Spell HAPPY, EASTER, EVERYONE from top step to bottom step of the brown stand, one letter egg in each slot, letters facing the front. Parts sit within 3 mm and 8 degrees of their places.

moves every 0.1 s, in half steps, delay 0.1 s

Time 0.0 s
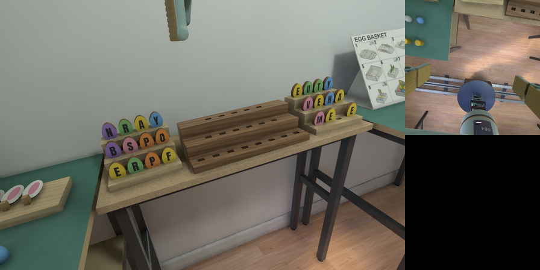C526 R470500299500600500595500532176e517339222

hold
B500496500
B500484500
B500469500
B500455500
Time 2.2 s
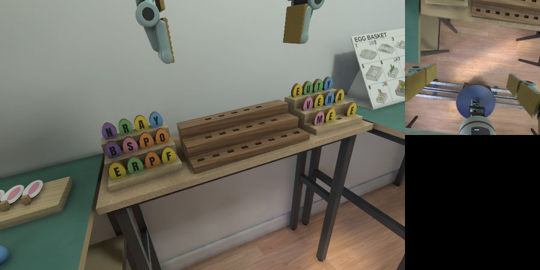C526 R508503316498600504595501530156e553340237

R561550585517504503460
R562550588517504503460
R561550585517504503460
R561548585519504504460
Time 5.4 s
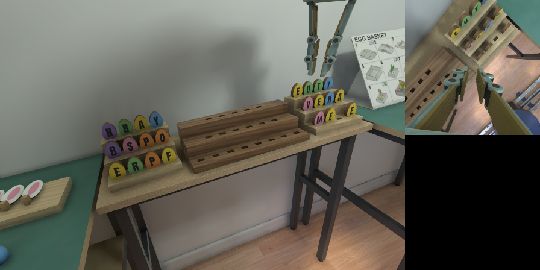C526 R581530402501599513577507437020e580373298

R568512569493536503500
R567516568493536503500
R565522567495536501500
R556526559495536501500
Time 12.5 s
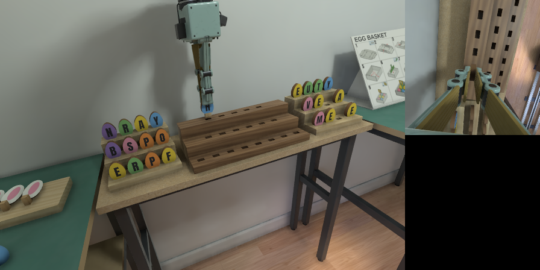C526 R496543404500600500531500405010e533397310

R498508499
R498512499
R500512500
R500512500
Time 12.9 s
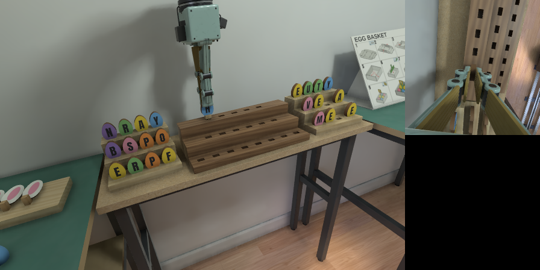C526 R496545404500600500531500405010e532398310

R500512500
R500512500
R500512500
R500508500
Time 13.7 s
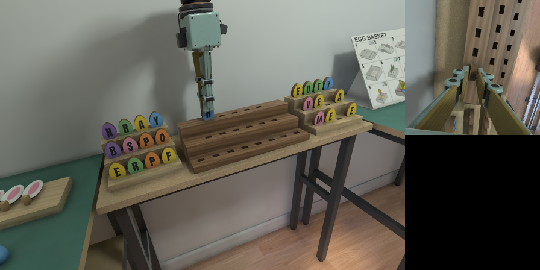C526 R496548404500600500531500405021e532399312

hold
hold
hold
R500488500
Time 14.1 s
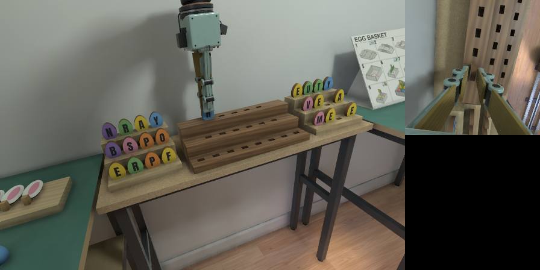C526 R496549404500600500531500405021e532399312

R500474500
R494452499
R485440498
R457442493500498500500
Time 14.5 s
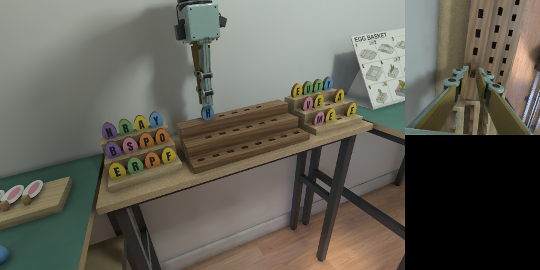C526 R496544404500600500531500405021e532397310

R428456488
R398476483498496499500
R387486482498496499500
R381496480500496500500
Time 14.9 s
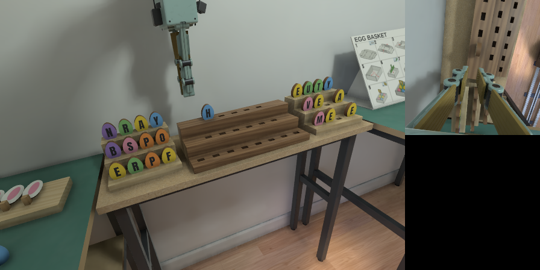C526 R480533401500600500533500406021e526395306

R382504479500496500500
R386510481502494501500
R395516484501494503500
R415520487
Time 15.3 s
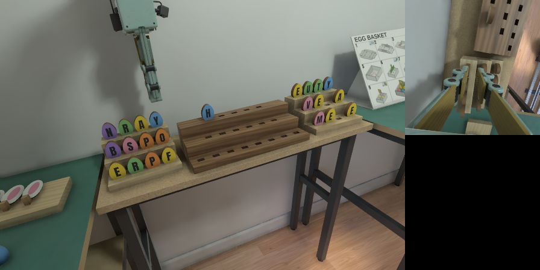C526 R456534397501600500536500407021e512402304

R436522490501498503500
R461524495
R479518497
hold
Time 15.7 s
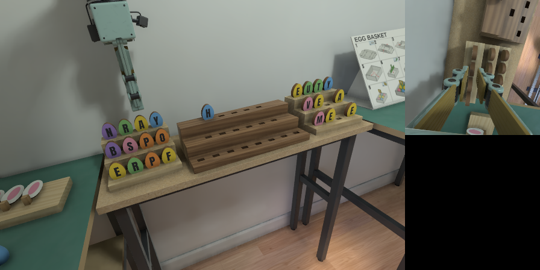C526 R444539395501600500537500407021e504408304

R500504500
hold
hold
R500508500
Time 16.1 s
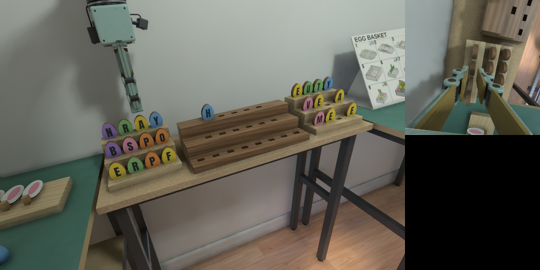C526 R444539395500600500537500407021e503409304

R502518501
R502534501
R500542500
R500536500
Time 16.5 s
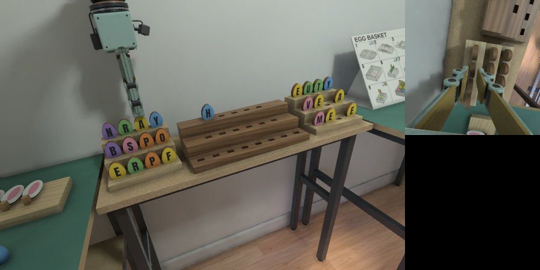C526 R444544395500600500537500407021e503410305

R500522500
R500508500
hold
R500502500
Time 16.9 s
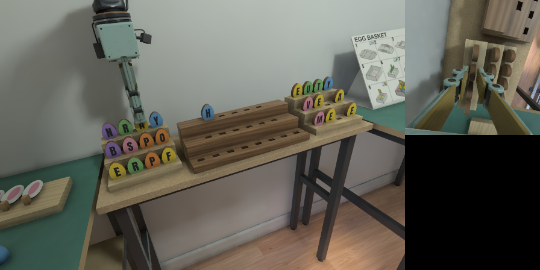C526 R444548395500600500537500407021e502413306

R500500500500500500479
R500502500
hold
hold
hold
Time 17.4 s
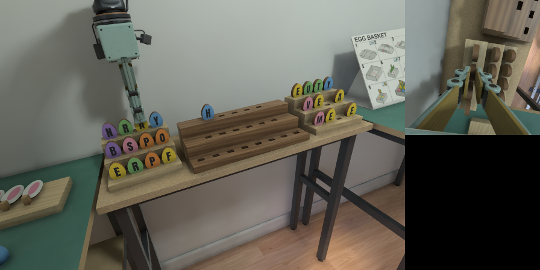C526 R444549395500600500537500407011e502413306

hold
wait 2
R500488500
R500474500
R500448500
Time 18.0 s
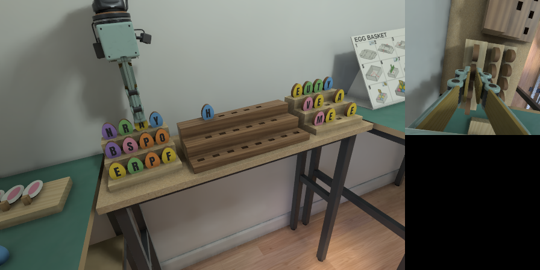C526 R444547395500600500537500407010e502412306

R502432501
R515422502
R534428506498502499500
R562442514
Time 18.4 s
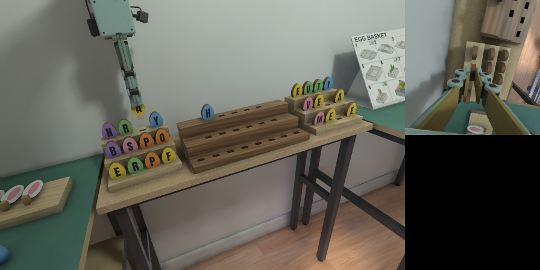C526 R446534395500600501537501407010e505406303

R586454516498502499500
R603470519498504499500
R610482519
R612492523498504499500
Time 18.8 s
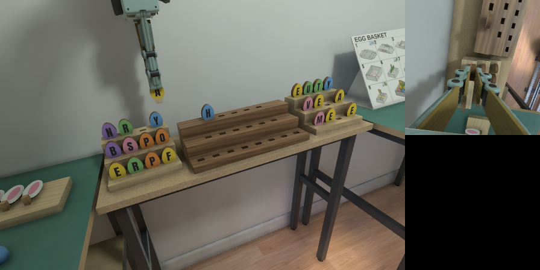C526 R464525399500600501535501406010e515398302

R612500523
R612506523
R612514520499502497500
R607522520501504498500
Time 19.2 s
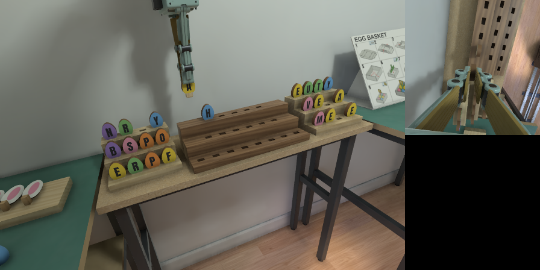C526 R487525403499600500534500406010e528392304

R598532519
R577542516
R554552511500502496500
R527558505500502496500
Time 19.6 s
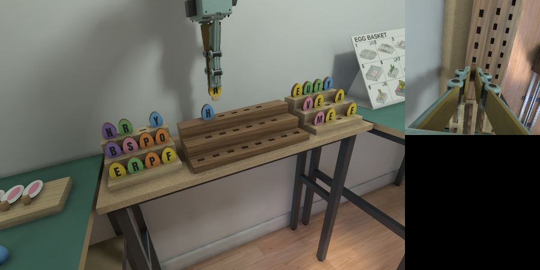C526 R505533407498600500532500405010e539392308

R509554501
R498540499
R498526499
R498512499
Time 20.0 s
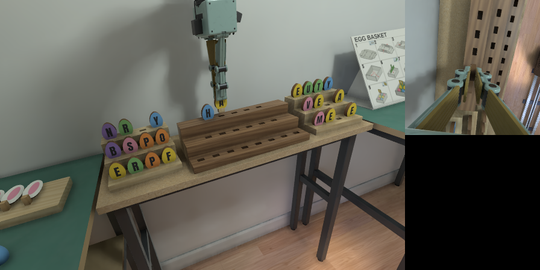C526 R507543407500600500531500405010e539396312

hold
hold
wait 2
R500504500
R500510500
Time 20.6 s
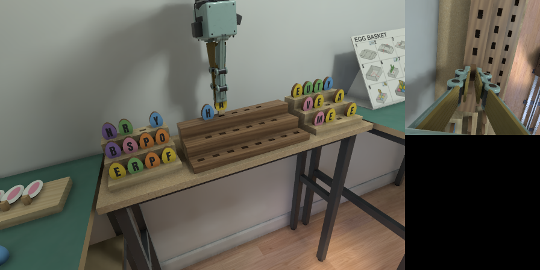C526 R507543407500600500531500405010e539397312

R500512500
R500512500
R500510500
R500512500
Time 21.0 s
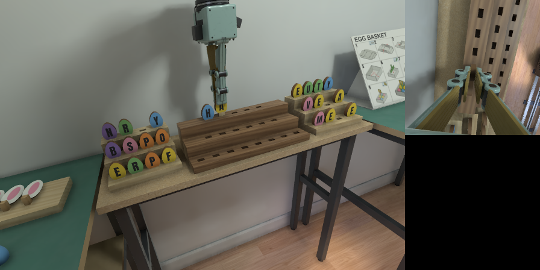C526 R507545407500600500531500405010e539398313

R500512500
R500510500
R500508500
R500506500500500500510
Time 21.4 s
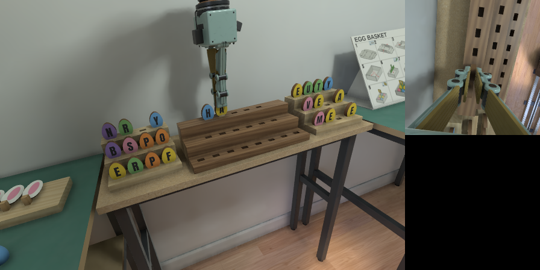C526 R507548407500600500531500405010e538399314

hold
R500502500
hold
hold
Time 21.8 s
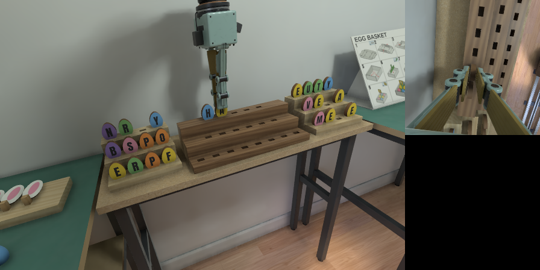C526 R507549407500600500531500405021e538399314

hold
hold
hold
hold
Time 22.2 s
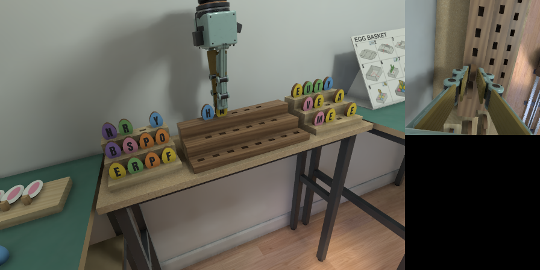C526 R507549407500600500531500405021e538399314

hold
R500488500
R500474500
R497452498
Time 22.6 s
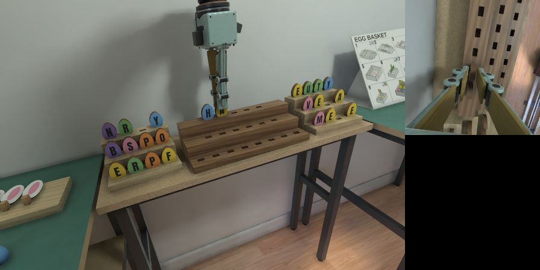C526 R507548407500600500531500405021e538399314

R487438495
R461438484
R433450472
R409468462500498500500
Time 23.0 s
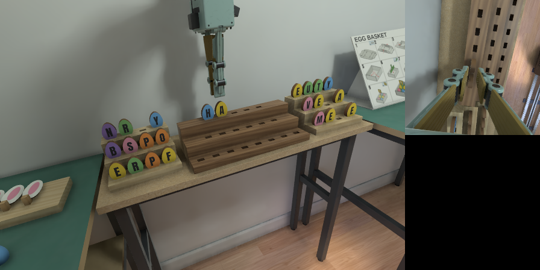C526 R504537406500600500531500405021e538393309

R398480456500496500500
R392492454
R390500453498496499500
R390506453
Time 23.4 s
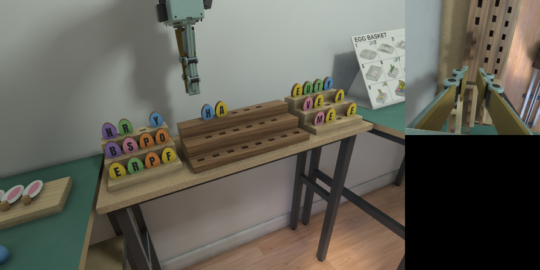C526 R484532397500600501533501406021e527391303

R392512454499496502500
R397520457
R405524460498496503500
R423528468499496502500
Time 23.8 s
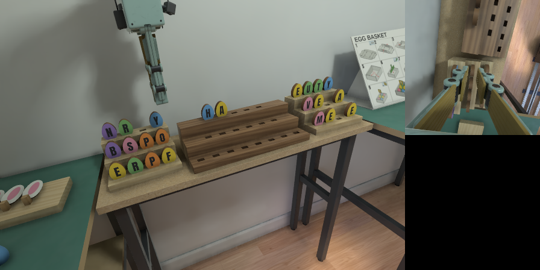C526 R465534389501600500535500406021e514393298

R446530477
R469526486
R485522494
hold
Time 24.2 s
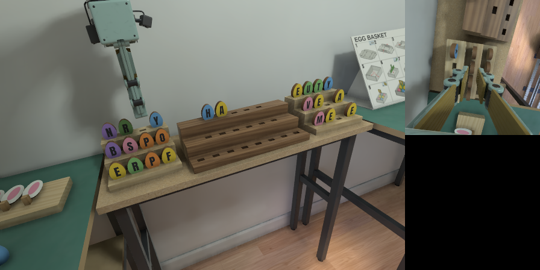C526 R450540382502600500537500407021e506398297

hold
hold
hold
hold
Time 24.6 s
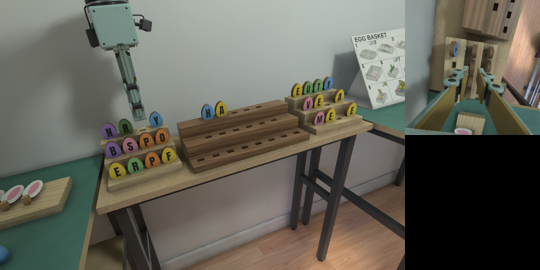C526 R449541382501600500537500407021e506398297

R500510500
R500520500
R500542500
R500554500
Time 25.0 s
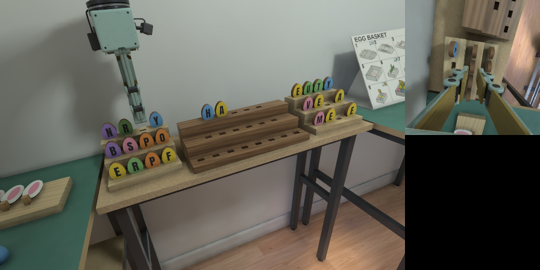C526 R449544382501600500537500407021e506399298

R500562500
R500554500
R500536500
R500524500
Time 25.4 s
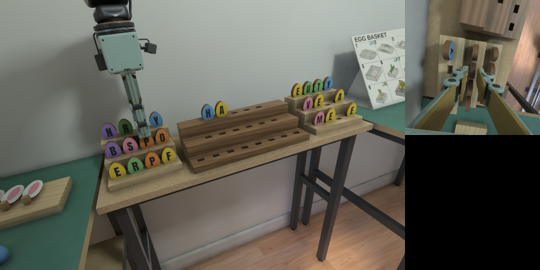C526 R449555382501600500537499407021e504405301

R500510500
hold
hold
R500500500502500501479
